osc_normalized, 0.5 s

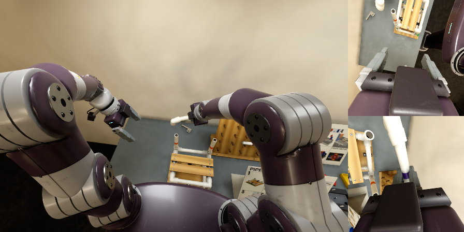R 472 -27 431, 50 19 -84, 78 31 54, 20. L 319 216 506, 2 -41 -91, -100 -7 1, 94. Base. Camera 17 11 991, 62 8 -78, 13 -99 0

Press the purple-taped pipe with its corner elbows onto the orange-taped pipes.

[-0.133, -0.056, -0.023, -0.139, 0.356, -0.003, 1.00, 0.000, 0.000, 0.000, 0.000, 0.000, 0.000, -1.00, 0.000, 0.000, 0.000]
